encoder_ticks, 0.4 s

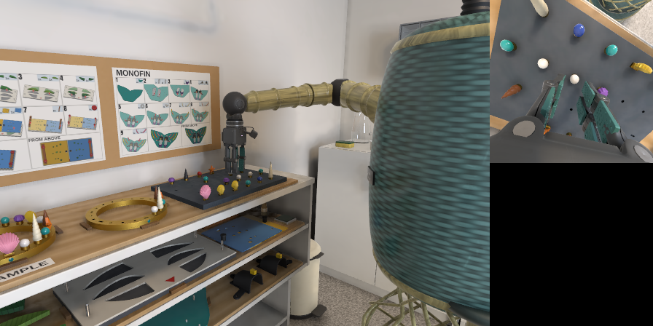R joints 121 78 57 120 94 85 -119, 591 -442 899, 1 0 -100, 35 94 1, 33. Torso joints 566. Base. Camera 332 661 1162, 19 -96 -21, -98 -20 0
3426,2932,2700,3413,3122,3011,692,33,566,0,0,2048

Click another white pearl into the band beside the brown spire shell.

3408,2929,2685,3413,3104,2983,695,33,566,0,0,2048
